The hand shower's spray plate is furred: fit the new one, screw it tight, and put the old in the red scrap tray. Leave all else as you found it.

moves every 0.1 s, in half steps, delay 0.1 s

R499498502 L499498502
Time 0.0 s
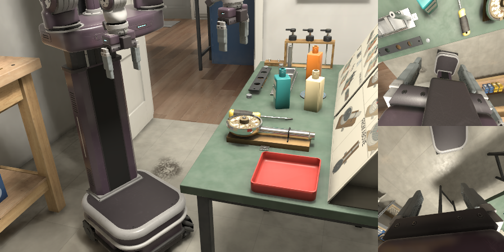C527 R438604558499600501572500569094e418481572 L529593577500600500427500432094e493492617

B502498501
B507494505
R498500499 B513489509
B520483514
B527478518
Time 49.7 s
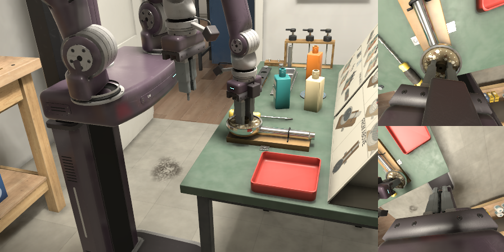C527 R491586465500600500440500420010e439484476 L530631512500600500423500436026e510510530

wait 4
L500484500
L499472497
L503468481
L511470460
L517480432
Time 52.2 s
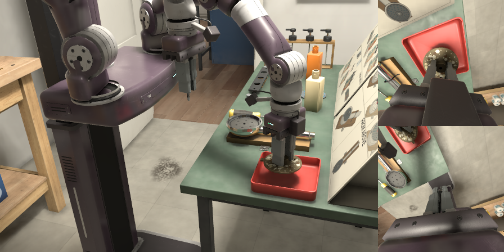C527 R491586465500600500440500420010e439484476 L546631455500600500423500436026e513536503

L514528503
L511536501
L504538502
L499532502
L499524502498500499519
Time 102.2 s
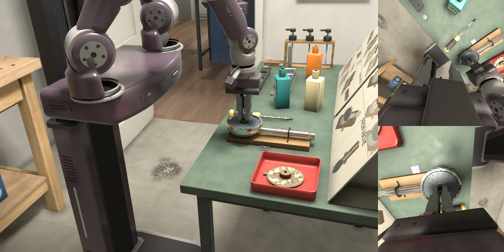C527 R529629512500600500408500540010e491515498 L527586556500600500532500405045e476483563

R498500499502616501500
R498500499502594501500
R498500499500562500500
R498500499500544500500
R498500499501540498500
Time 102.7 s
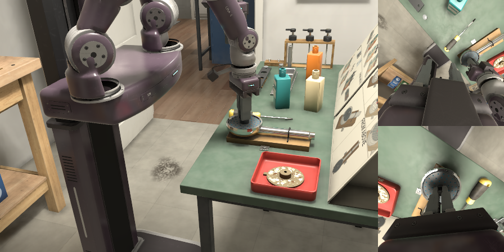C527 R529629512500600500472500596010e491515497 L527586556500600500532500405045e476483563

R498500499501538498500
R498500499500538500500
R498500499500538500500
R498500499501538498500
R498500499501538498500
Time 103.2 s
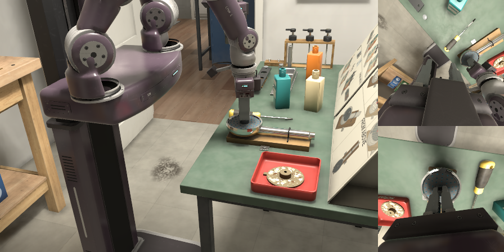C527 R529629512500600499512501599010e491515498 L527586556500600500532500405045e476483563

R498500499500538500500
R498500499502540501500
R498500499503540499500
R498500499501562498500
R498500499500592500500
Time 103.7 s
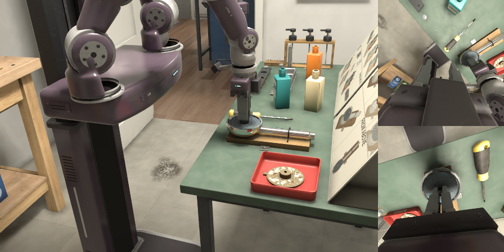C527 R529629512500600500544500590010e491515497 L527586556500600500532500405045e476483563

R498500499500588500500
R498500499501562498500
R498500499501544498500
R498500499500540500500
R498500499500538500500
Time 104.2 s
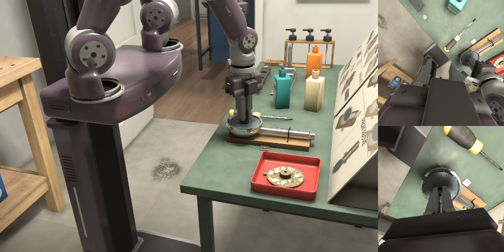C527 R529629512500600500590500544010e491515497 L527586556500600500532500405045e476483563

R498500499502538501500
R498500499503562499500
R498500499501594498500
R498500499500610500500
R498500499500616500500
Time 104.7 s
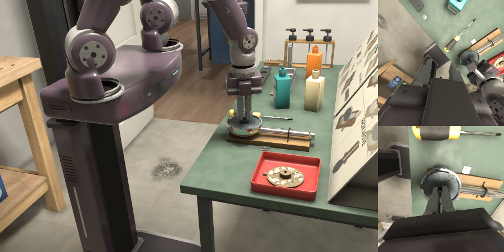C527 R529629512500600500598500478010e491515497 L527586556500600500532500405045e476483563

R498500499502604501500
R498500499501584498500
R498500499501552498500
R498500499500520500500
hold
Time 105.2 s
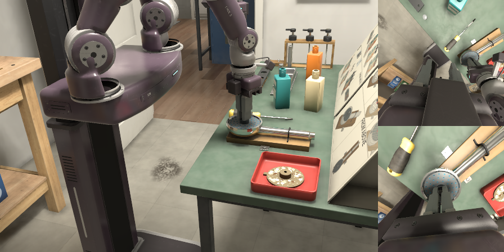C527 R529629512500600500557500418010e491515497 L527586556500600500532500405045e476483563

hold
R498500499500498500510
R498500499500498500508
hold
hold
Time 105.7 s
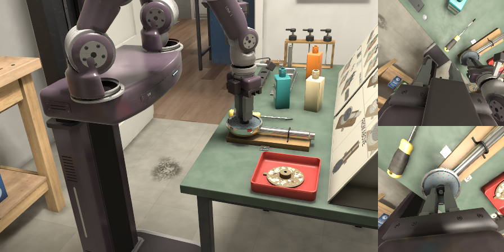C527 R529629512500600500557500418020e491515497 L527586556500600500532500405045e476483563

R498500499501492498500
R498500499501466498500
R498500499500436500500
R496500498498408499500
R496500498498390499500
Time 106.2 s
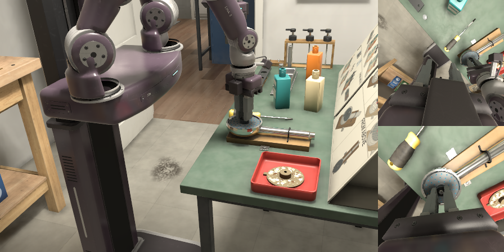C527 R529629512500600500581500442018e491515497 L527586556500600500532500405045e476483563

R498500499498384499500
R499500497500382500500
R499500497500384500500
R499500497498384499500
R498500499498382499500
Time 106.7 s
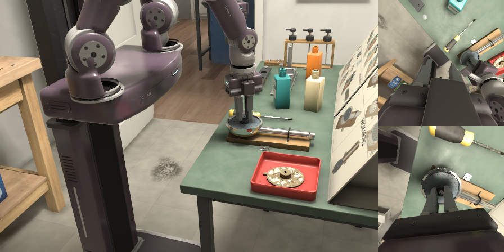C527 R529629512500600500589500545018e491515497 L527586556500600500532500405045e476483563

R498500499498382499500
R498500499498384499500
R499500497498386499500
R499500497498382499500
R501500498498382499500
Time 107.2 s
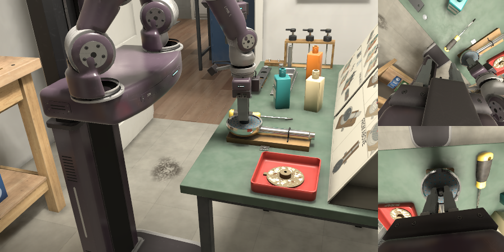C527 R529629512500600500511500599018e491515497 L527586556500600500532500405045e476483563

R500500500498382499500
R498500499498390499500
R498500499498408499500
R496500498499432502482
R496500498500464500500
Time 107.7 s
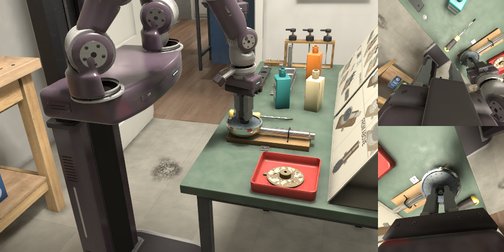C527 R529629513500600500417500556017e491515497 L527586556500600500532500405045e476483563

R496500498
hold
R496500498499510502500
R496500498500536500500
R496500498500566500500
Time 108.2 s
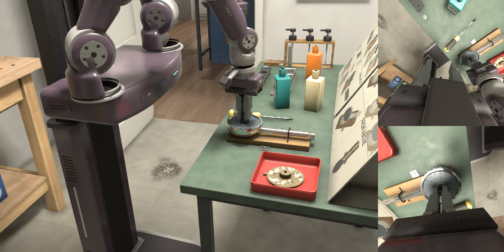C527 R529629512500600500413500550010e491515497 L527586556500600500532500405045e476483563

R496500498502592501500
R496500498502608501500
R496500498502616501500
R496500498502616501500
R496500500502618501500
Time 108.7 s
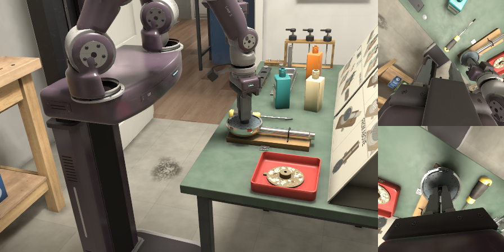C527 R529629512500600500492500600010e491515497 L527586556500600500532500405045e476483563

R496500500502618501500
R496500500502616501500
R496500500503616499500
R496500500501616498500
R497500501502616501500
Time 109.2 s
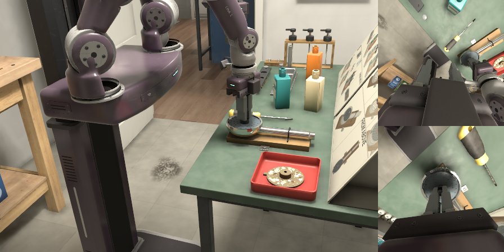C527 R529629512500600500579500561010e491515497 L527586556500600500532500405045e476483563

R497500501502618501500
R497500501502618501500
R497500501501616498500
R498500499501610498500
R498500499502594501500
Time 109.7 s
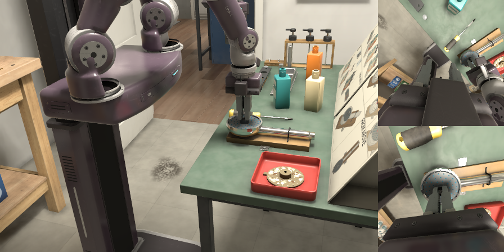C527 R529629512500600500591500458010e491515497 L527586556500600500532500405045e476483563

R498498499500472500500
hold
hold
hold
hold
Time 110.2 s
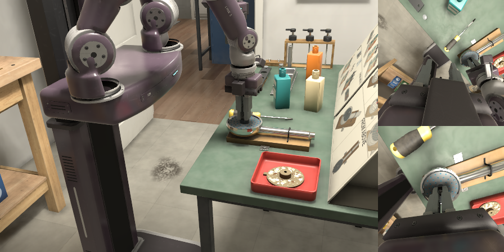C527 R529629512500600500587500451010e491515497 L527586556500600500532500405045e476483563

R498498499500500500510 L503510515
R499496502500500500540 L511522534
R502480508500492500536 L519536552e549504502
R506466517500476500500 L524546564e566510509
R514472533500448500500 L527552572e570516518
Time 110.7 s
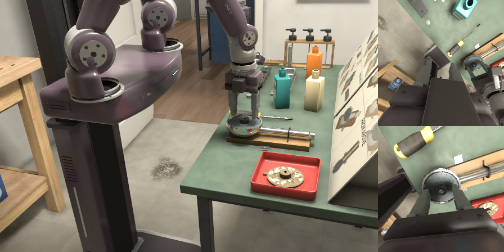C527 R530626514500600500591500458055e490513498 L532593566500600500531500405045e486484565

R520488547500424500500 L526552574e570524527
R523498554500410500500 L523546565e560524528
R525502555500406500500 L519536552e547522526
R523506554500404500500 L514524537e532518520
R521510553501404498500 L505514523e520512513
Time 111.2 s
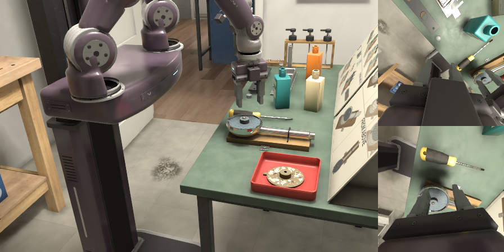C527 R536625529500600499592500538055e493518505 L538605582500600500531500405045e500490572

R521514553501404498500 L500506512e510506508
R520516550500408500500 Le505502503
R516518541500420500500
R512520532501434498500 L498498499500500500500
R508520518501452498500
